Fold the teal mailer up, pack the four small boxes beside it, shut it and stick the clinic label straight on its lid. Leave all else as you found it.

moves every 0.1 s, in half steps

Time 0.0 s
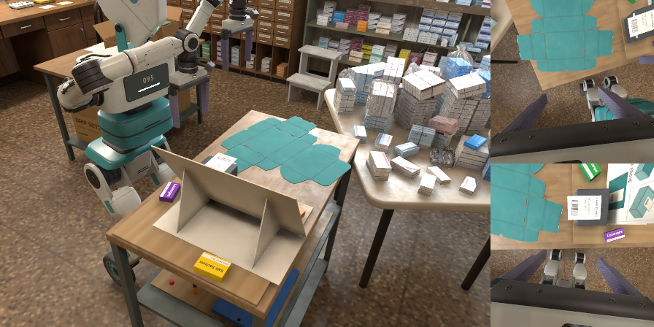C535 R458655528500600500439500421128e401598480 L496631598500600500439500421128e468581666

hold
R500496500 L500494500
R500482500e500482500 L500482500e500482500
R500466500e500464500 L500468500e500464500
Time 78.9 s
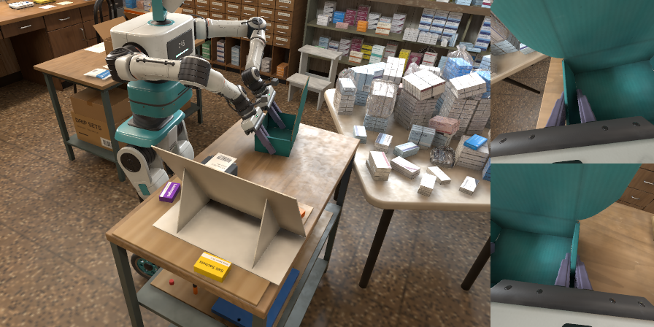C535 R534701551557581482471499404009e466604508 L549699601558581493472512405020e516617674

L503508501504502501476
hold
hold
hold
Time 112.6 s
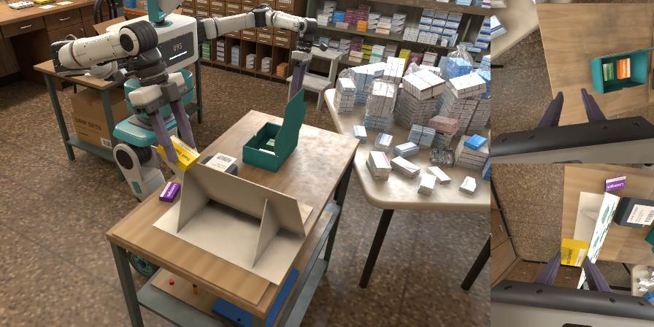C535 R468621429529594483550500587053e390585479 L557663605490598481455479413045e522605680

R538464620499496496500
R545480622498496494500e488482508
R552494622498496494500
R554504623500496494500
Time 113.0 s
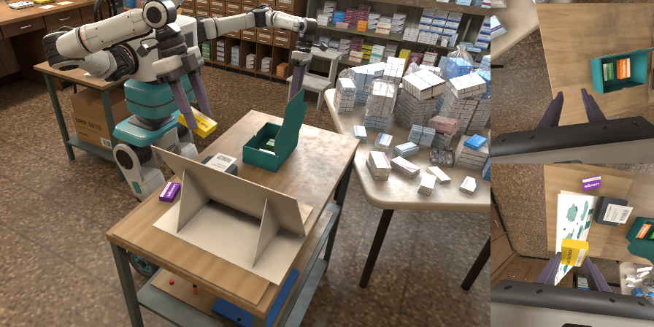C535 R478615459533592481548501588053e387580481 L557663605490598481455479413045e522605680

R557518618499496492500
R559532613497498491500e522486507
R561548608496498489500e528486507
R562556603496498489500e536490506
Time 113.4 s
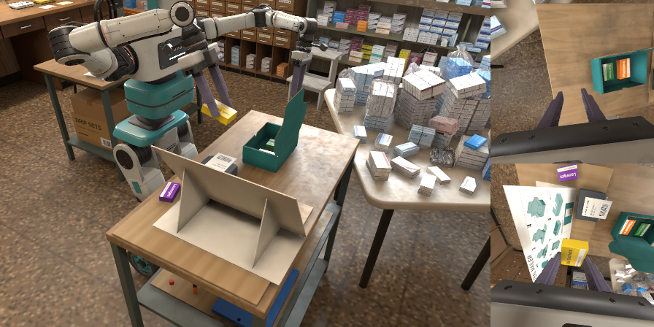C535 R490622480539589478547501588053e391578482 L557663605490598481455479413045e522605680

R562564597496498489500e548494509
R562568592495498487500e555492512
R562570592495498487500e565492517
R561568593495498487500e576492524
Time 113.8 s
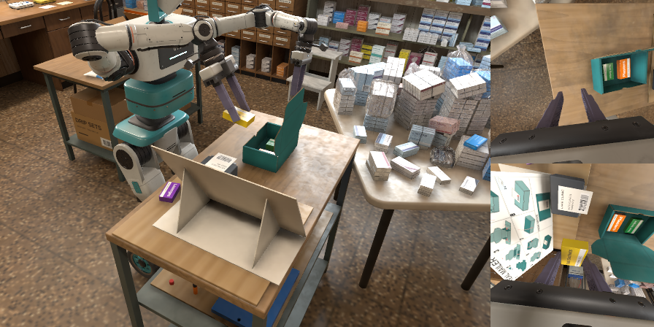C535 R505638503548584474546501589053e408575487 L557663605490598481455479413045e522605680

R561568593496498489500e586494533
R562568592496498489500
R561572589495498487500
R558578586495498487500
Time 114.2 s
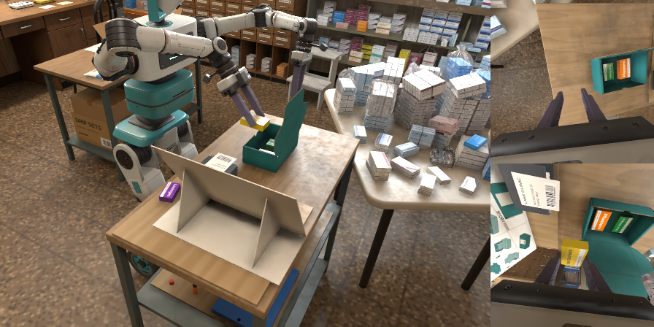C535 R517652521555579472545500589053e424576494 L557663605490598481455479413045e522605680

R552590575
R548600564e588548550
R541604549e575556545
R532602537e561562536
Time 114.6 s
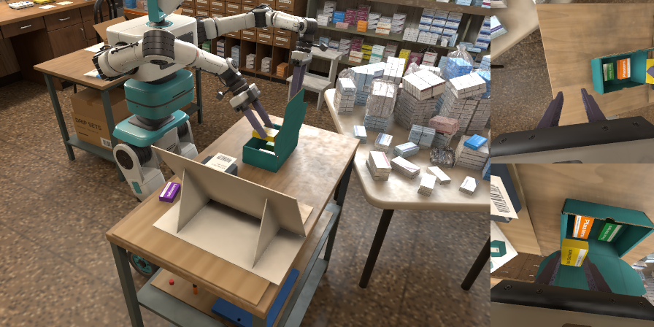C535 R527673535557577471545500589053e444586505 L557663605490598481455479413045e522605680

R518598521e544562523
R508586506e530556513
R504562499
R502538499
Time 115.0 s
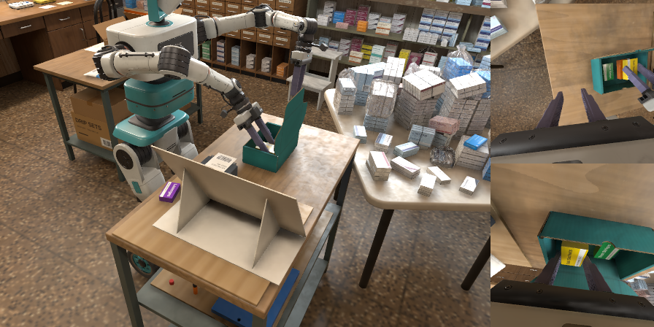C535 R530691538557577471545500589053e452598509 L557663605490598481455479413045e522605680

R500518500
R498506501
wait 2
R500502500500500500508
hold
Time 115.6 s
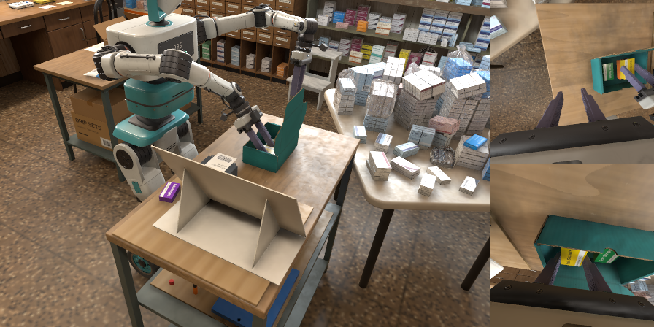C535 R530693538557577471545500589053e452600509 L557663605490598481455479413045e522605680

hold
hold
hold
hold
R496494501
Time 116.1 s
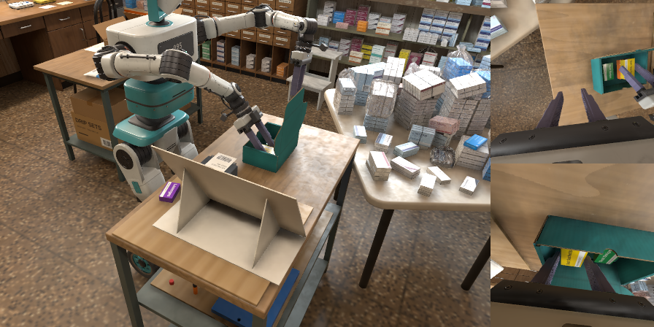C535 R530694538557577471545500589061e452600509 L557663605490598481455479413045e522605680

R487482505
R472462512
R455440522e482452496
R435424519500504500500e469436492
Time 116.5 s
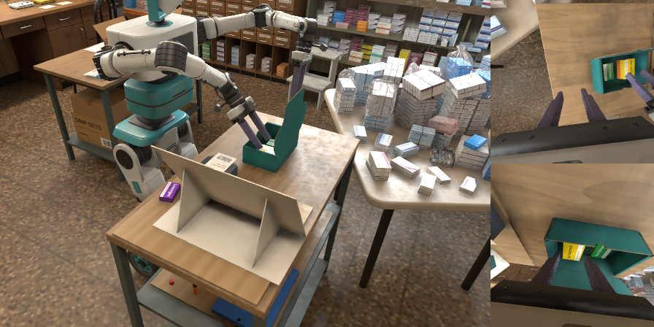C535 R522683542558576471545500589061e449594508 L557663605490598481455479413045e522605680

R415418507503512503500e458434483
R402428482508526506497e448442472
R393448451514546510500e442458463
R390468429517558511500e436474452
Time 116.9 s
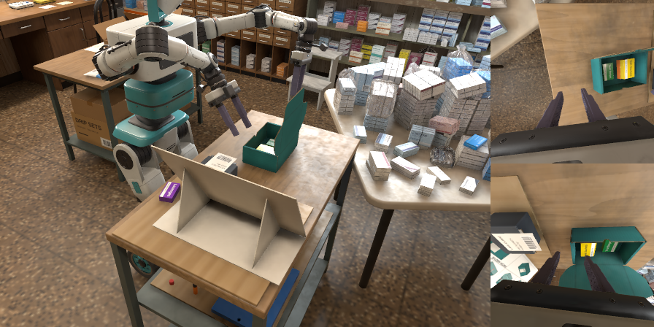C535 R497669533544582464570494571058e435580499 L557663605490598481455479413045e522605680

R391480420519560512500e428484447
R391490415517562511497e426492448
R390500416512562511500e428500453
R390512416508562510500e434508458 Le499492498
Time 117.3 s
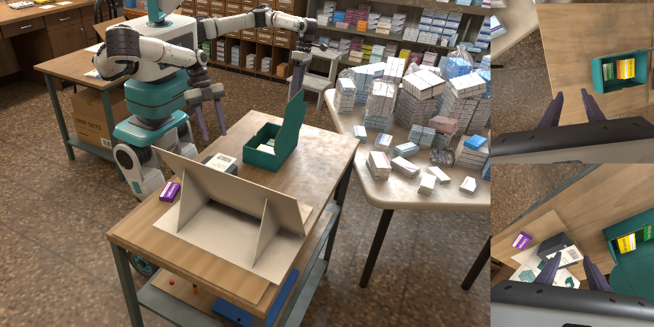C535 R476668518523588459592493538055e422580490 L557663605490598481455479413045e522605680

R391522415503564509500e440514462
R392530417501564508500e443520465
R393536419500562506500e437528465
R406542425500554506500e438548463
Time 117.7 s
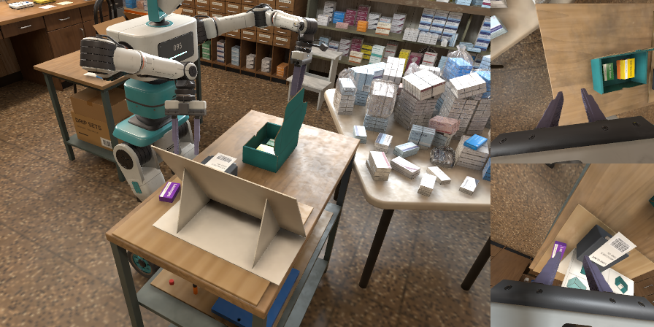C535 R453675500499589455600497493055e407584482 L557663605490598481455479413045e522604680

R428552434500542506500e446568462
R454552448498526505500e461566469
R479540469e481544483
R493524486498502501500e494520494
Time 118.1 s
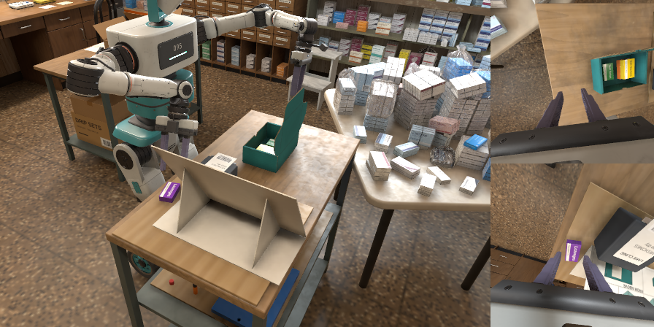C535 R445684491490589456597500477055e398597475 L557663605490598481455479413045e522604680

Re497508497
hold
hold
R501512496
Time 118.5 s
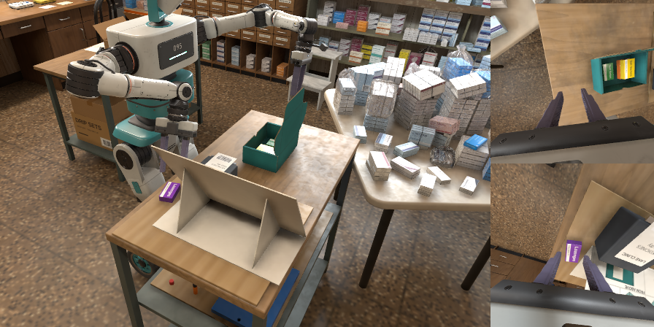C535 R445685490490589456597500477055e398598475 L557663605490598481455479413045e522604680

R499526492e498522494
R497542484500498500500e490540491
R497554480500496500500e488546491
R497548484e489542493
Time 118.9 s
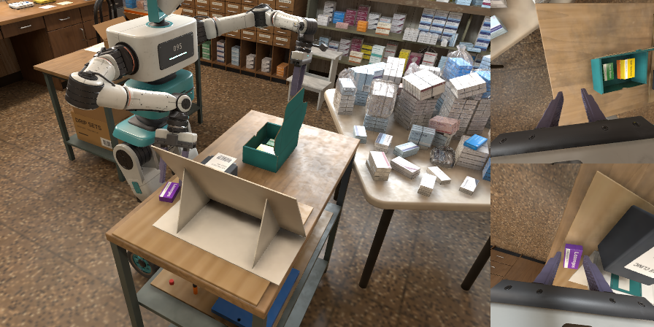C535 R444696487490589456598500479055e396608473 L557663605490598481455479413045e522604680

R499530490500498500500e492526494
R500514494e495512498
hold
hold
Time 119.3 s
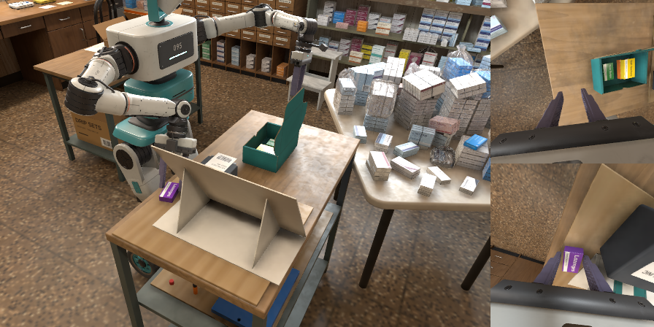C535 R444698486490589456598500479055e396609473 L557663605490598481455479413045e522604680

R501498502500500500497
R501500502500500500496
R500500500
hold
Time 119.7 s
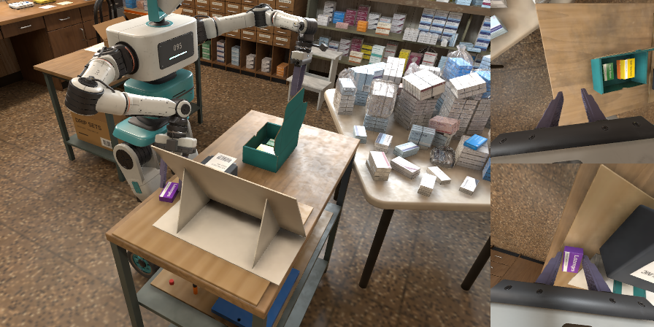C535 R444698486490589456598500479051e396609473 L557663605490598481455479413045e522604680

R500500500500500500497
hold
R500500500500500500497
hold
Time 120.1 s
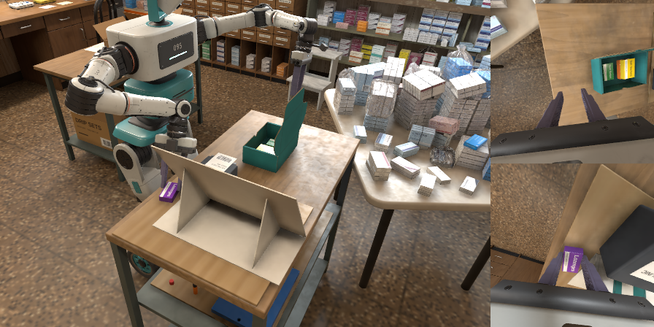C535 R444698486490589456598500479044e396609473 L557663605490598481455479413045e522604680

R500500500500500500497
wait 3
R500486506
R503470516
R506444530
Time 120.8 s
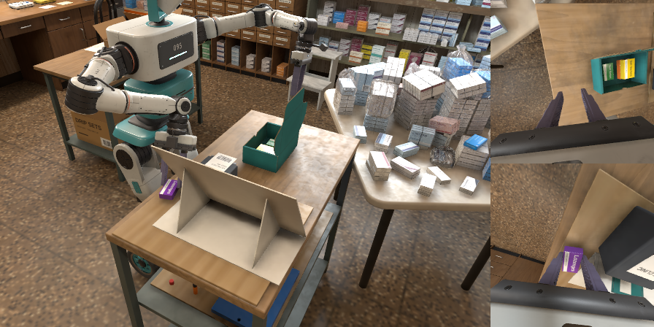C535 R444693488490589456598500479044e397607473 L557663605490598481455479413045e522604680

R513420542
R527408558500494500500e543450514
R544410571502486499500e564440526
R569432580504470501500
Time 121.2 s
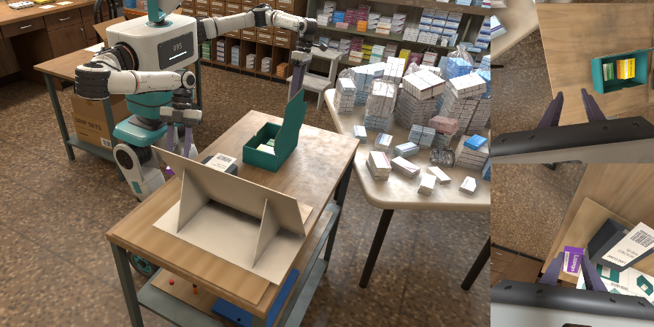C535 R450676500494589456599500485044e405598476 L557663605490598481455479413045e522604680

R589458583507458502500
R600474585507452502500
R602482585507450502500
R605488586506450500500e576490547
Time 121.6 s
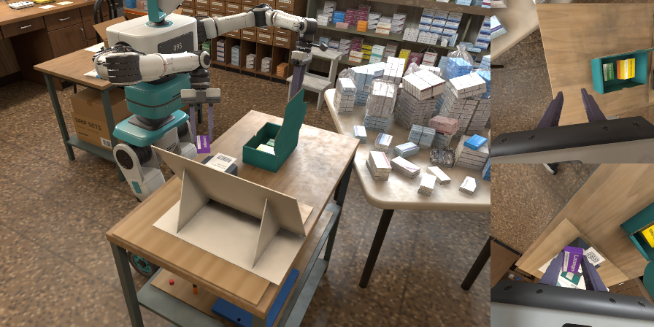C535 R471669519507591460598501519044e424593485 L557663605490598481455479413045e522604680

R607494585506452500500e572496549
R606502583504452499500e569502552
R606510583501450496500e566506555
R606518583497450492500
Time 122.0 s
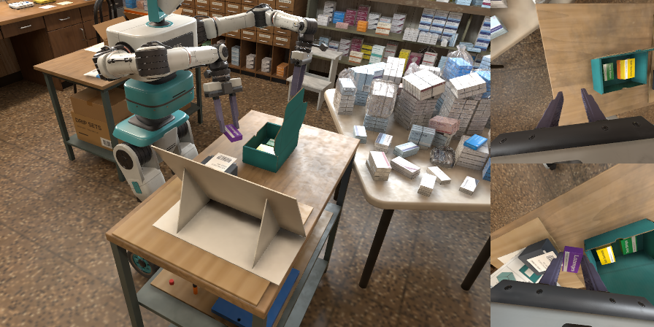C535 R494669537520592467584501554044e440593498 L557663605491598481455479413045e522604680

R606526583497452492500
R603532582495452493500
R603534580495452493500
R599540569497456492500
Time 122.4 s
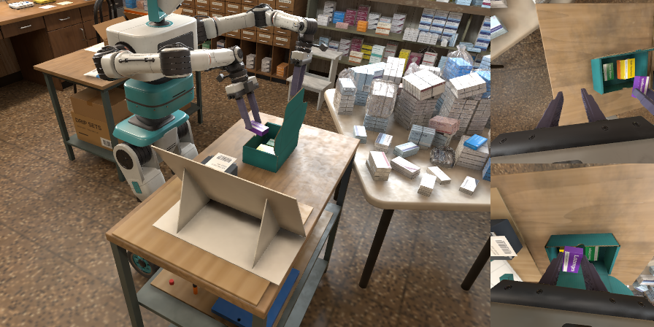C535 R519676558535590475557500582044e456601515 L557663605490598481455479413045e522604680

R590552551498462494500
R571568520499478496500
R551574495
R533560486
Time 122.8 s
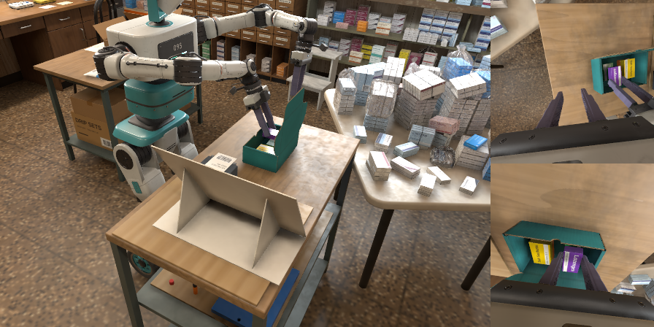C535 R532688562539590480545501589044e459609520 L557663605490598481455479413045e522604680

R519540487
R509520490
hold
hold
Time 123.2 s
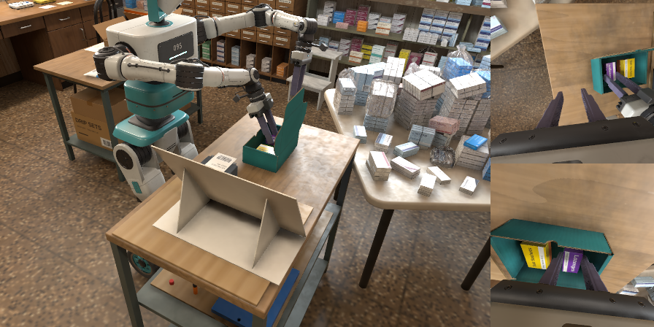C535 R535693561540589480545500589044e460612521 L557663605490598481455479413045e522604680

hold
hold
R499502498499500498508
hold
hold
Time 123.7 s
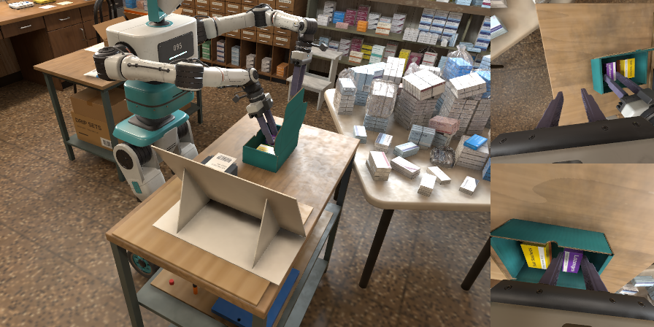C535 R535693561541589479545500589044e460612520 L557663605490598481455479413045e522604680

hold
hold
hold
R500498500
R500486500e501488502 L501494496500494500500
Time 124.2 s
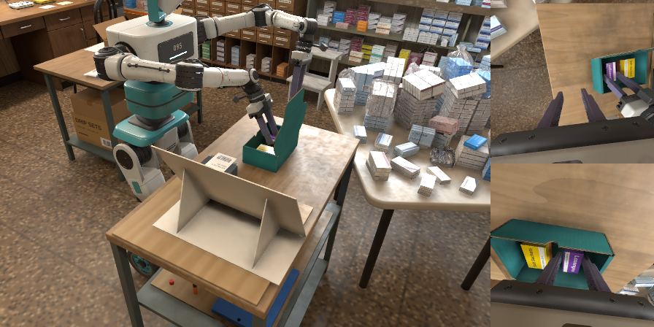C535 R534693561541589479545500589052e460611520 L557663605490598481455479413045e522604680

R500470500e497476499 L502488487502484499500
R500444500 L502476476502470499500
R501420496499496503500 L504466464501454497500
R500398483494484506500 L507456455503442497500
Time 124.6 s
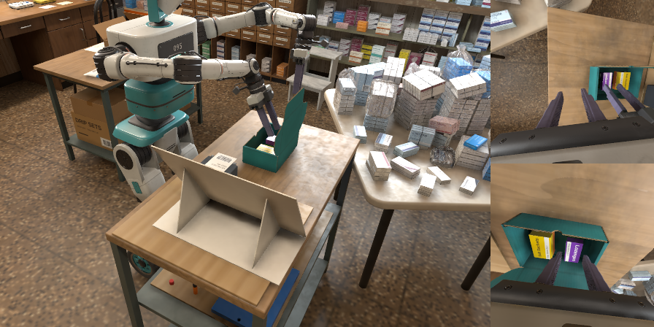C535 R535682560541589479544501590052e459605519 L558658600496598481475480405045e522601677

R497388467489470510496 L507454449503434497500
R494386453486458514500 L508458444501430497500
R494388447484450514494 L508466444501430497500
R495388444483448517500 L509478448497430497500e499468456
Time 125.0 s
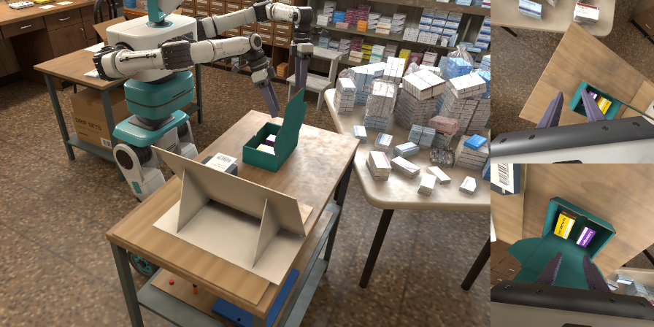C535 R533654550538591483510515598046e450590512 L560649587508598484531482407045e523593664

R494390443481448517500 L508490451492430494500
R493402439478444516500 L506500451490430495500
R493422432479440518500 L505506449490432495500
R493452432481438517500 L507508453492438494500
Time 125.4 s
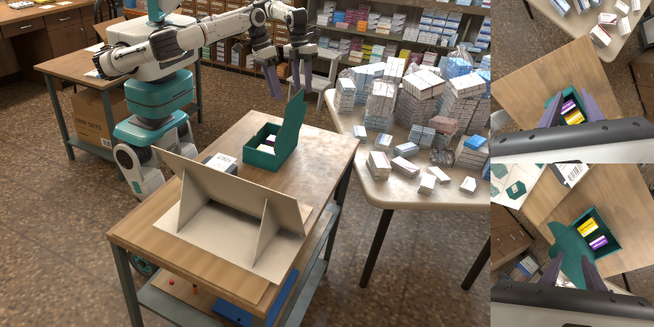C535 R532635538533593484471526592046e446585509 L561648577519597484569475432045e522590658

R493478439483436517497 L507508461492448496500
R494494441483436517500 L505504473493464498500
R496504440483436517500 L503504484495478498500
R499520443484442514497
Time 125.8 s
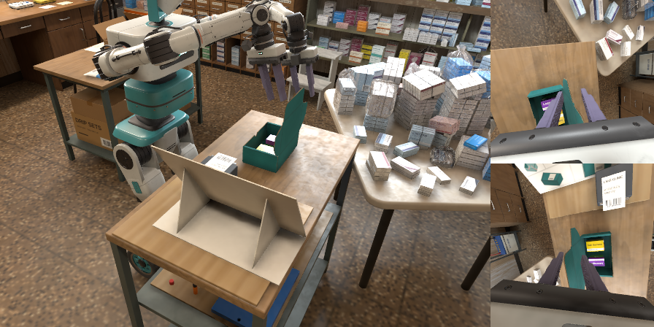C535 R530633524528595487429530564043e444586505 L562650571526596487585471456045e522590651

R505536447485450512500 L499500498500498500500
R514558461490470508500
R519572476 L500500500
R517560488
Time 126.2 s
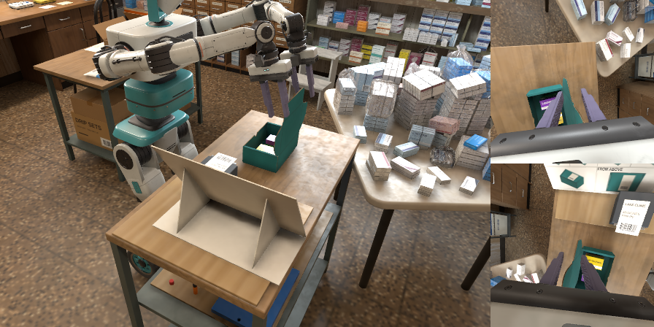C535 R533645515525596487414529543043e445593502 L562650570526596487585471457045e522589651

R509536497
R504516501
hold
hold
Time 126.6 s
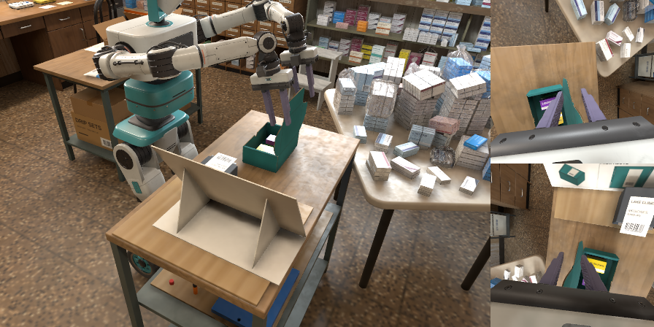C535 R534650515526596487415529543043e446595502 L562650571526596487585471457045e522589651

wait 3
R500498500
hold
hold
R498500501
hold
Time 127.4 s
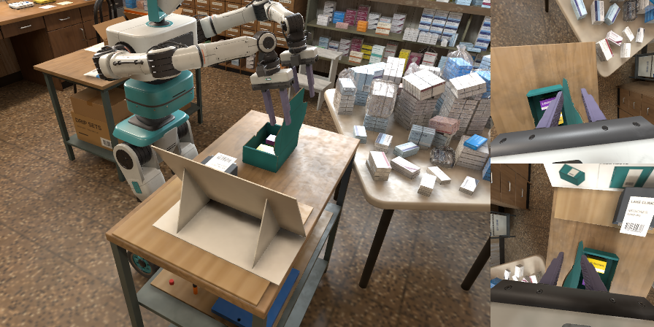C535 R534649515526596487414529543043e445595502 L562650571526596487585471457045e522589651

L500502500500500500497
R499508498 L500508500
R499518498500500500494 L502516499
R502534499501500502500 L502532499501500502500
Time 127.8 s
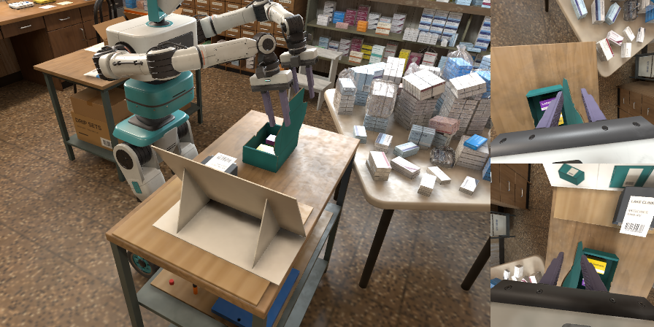C535 R534652515526596487414529543043e446597501 L562652570526596487585471457042e523591651

R502544499501502504491 L504544499
R500546500 L504544499501502502492
R498536501503500501482 L500534500501502504474
R487520505503500503500 L489520504502500506500
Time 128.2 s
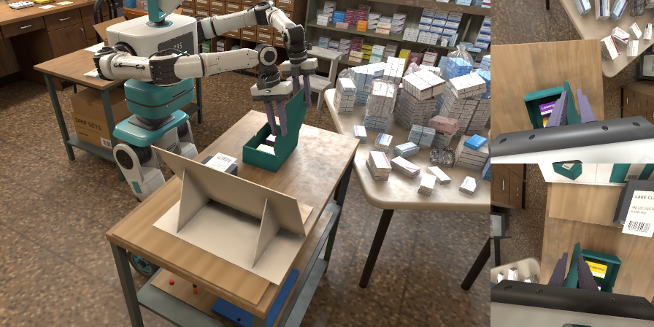C535 R534660515524596488414527544016e446600501 L563660570523596488586474456016e524594650

R476508511504500505484 L476506511504500505484
R471502514501500504500 L471502514
R473502514500502500500 L475502513500500500500
R482504509502506499500 L484504510498494501500e498492513
